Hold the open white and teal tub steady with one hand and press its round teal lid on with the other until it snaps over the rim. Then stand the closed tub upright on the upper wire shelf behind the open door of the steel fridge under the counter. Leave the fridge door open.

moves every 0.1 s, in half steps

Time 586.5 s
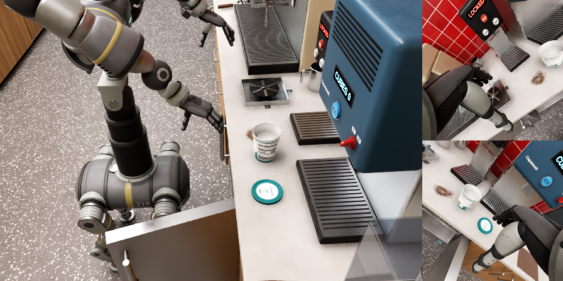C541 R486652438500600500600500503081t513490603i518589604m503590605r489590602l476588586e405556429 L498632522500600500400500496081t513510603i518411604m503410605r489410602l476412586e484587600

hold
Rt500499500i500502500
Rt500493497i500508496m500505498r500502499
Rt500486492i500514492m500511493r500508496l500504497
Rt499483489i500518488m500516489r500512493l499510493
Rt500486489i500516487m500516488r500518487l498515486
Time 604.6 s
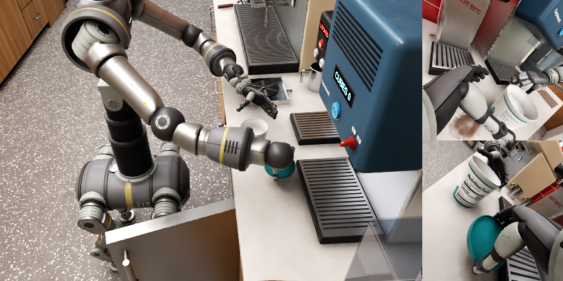C541 R542694442508598519526479594081t513488602i518592603m503592604r489589602l476585587e463649438 L530682492484530406401490513081t513523596i518399597m503398598r489397595l477405580e472661602

R492438503537512505500 L506466496497502512500
R494440504537512505500 L506466496496502514500
R494444504537514505500 L506468496496500514500l499497498
R493452506537514505500 L505470493498500514500
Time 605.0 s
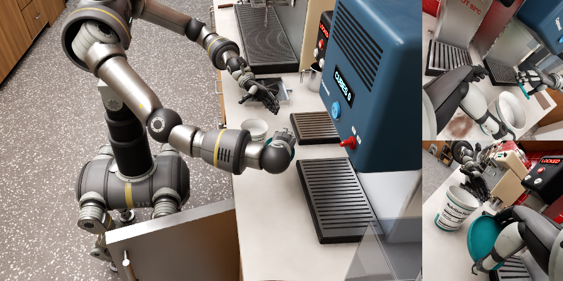C541 R540681444508589544536456582081t513488602i518592603m503592604r489589602l476585587e461649436 L532675491481526405403481514081t513523596i518399597m503398598r489397595l477403579e476655603

R490460507537514505500 L507468490496500514500l499497497
R492466508537514505500e480514491 L507472488496500514500e518466493
R492472509537512505500r501495501 L506474485496500514500e519468491
R493474510537512505500 L507474484497500512500e517472486
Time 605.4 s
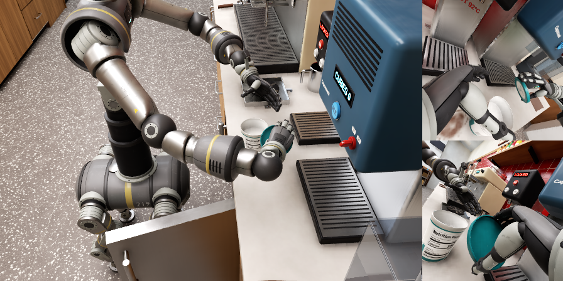C541 R538673446510575566545438564081t513488602i518592603m503592604r489589602l476585587e457652434 L533669488478521405405472515081t513523596i518399597m503398598r489397595l476401577e480649601

R493478512537514505500 L506480481498502514500e512478481
R493480512535514504500 L509478475498502514500e510480476
R490484513535514504500t499510503 L507482470496500514500e510484472
R492486514537514505500 L508486466497500512500e508488466
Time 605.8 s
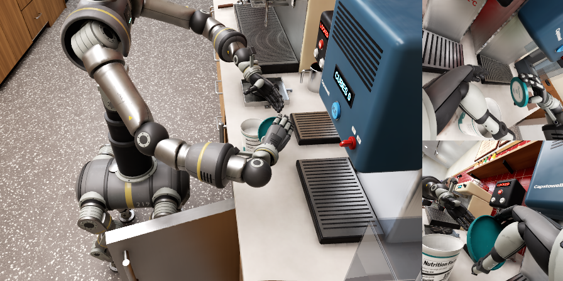C541 R537668449515555582554426540081t512486602i518591603m503591604r489588602l476585587e451659435 L534665483476517404409462516081t513523596i518399597m503398598r489397595l476401577e483644596

R492488514537512505500 L508490466497500512500e505492463
R492488514537512505500t500512503i499494502m500498500 L507490464497500512500
R492488514537514505500 L506492466497500512500
R491488516537514505500 L507494470498500510500
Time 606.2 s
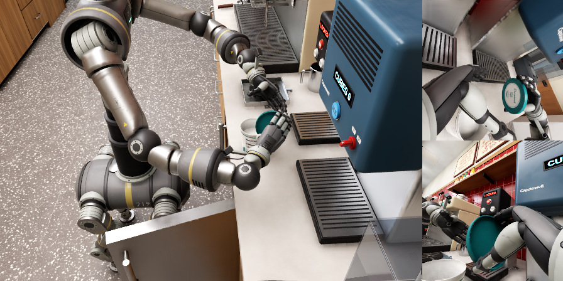C541 R535665452522532592559421513081t513487602i518592603m503592604r489589602l476585587e444668438 L536662475474512404413455518081t513523596i518399597m503398598r489397595l476401577e484643588

R491488516535514504500 L507496475499500508500
R493488516533512504500t499507501i499494502 L505496478499500506500
R494490515531512503500t499504501i499495502m500498501r501497501 L503498479499500506500
R495494511525508502500t498503500i499496501 L505498485
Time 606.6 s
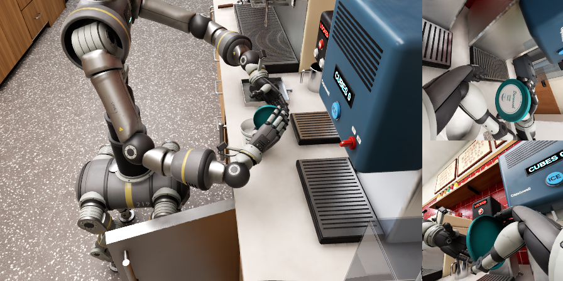C541 R534662456530510595562422489081t514487602i518592603m503592604r489589602l476585587e437677444 L537662470473510404415451518081t513523596i518399597m503398598r489397595l476401577e484643582

R495496507516506503500t498505501i499493502 L502498490498500504500
Rt498511502i499492502m500497500
Rt499512503r501497501
Ri499494502 L501500498
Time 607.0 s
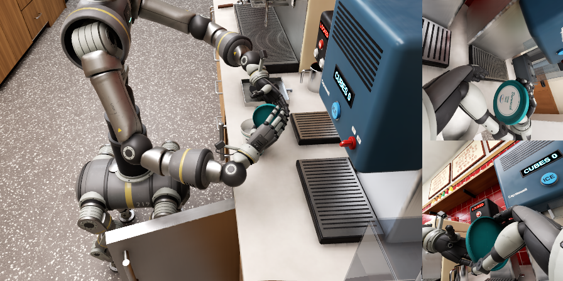C541 R533661456532506595563424484081t513487602i517590604m503591604r489589602l476585587e435679446 L537661470473509404416450519081t513523596i518399597m503398598r489397595l476401577e483643580

hold
L500500500
hold
hold
L499500502
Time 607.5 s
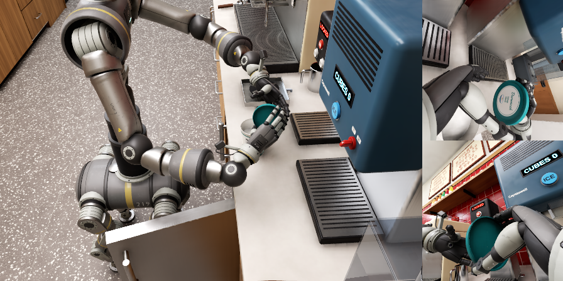C541 R533661456531506595563424484081t513487602i517590604m503591604r489589602l476585587e435679446 L537661470473509404415450519081t513523596i518399597m503398598r489397595l476401577e483643580

hold
hold
hold
L499504487490502502500t500499501r501501500l500501501e494512484
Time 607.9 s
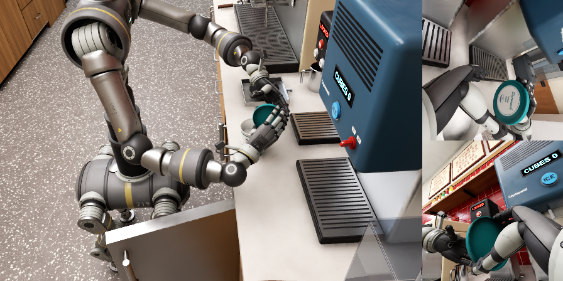C541 R533661456531506595563424484081t513487602i517590604m503591604r489589602l476585587e435679446 L537661470473509404415450518081t513523596i518399597m503398598r489397595l476401577e483643581

L499506473482504505500t500496502i500502501m500501501e485528465
L500506465478504506500t500499501i500501501l500500501e479536454
L500504465479504504500t500498501r500503502l500502502e477530448
L496504470486504503500t500494502i500503501m500502500e482518457
